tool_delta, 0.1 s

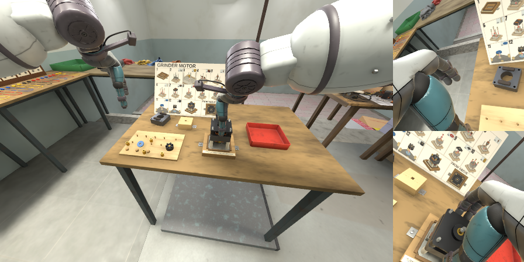R 98 293 423, 0 100 0, 13 0 99, 80, tips 22 8 153, 34 108 155, 9 108 154. L -282 204 477, 0 100 0, 43 0 -90, 103, tips 22 2 153, 33 -119 155, 9 -123 154. Base. Head 4 38. Camera 419, 0 61 79, 100 0 0

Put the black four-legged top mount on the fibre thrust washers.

R499500471500500500501t500499500i500502500m500500500 L507518512500500496482t500489500i500510500m500511500 B500500500
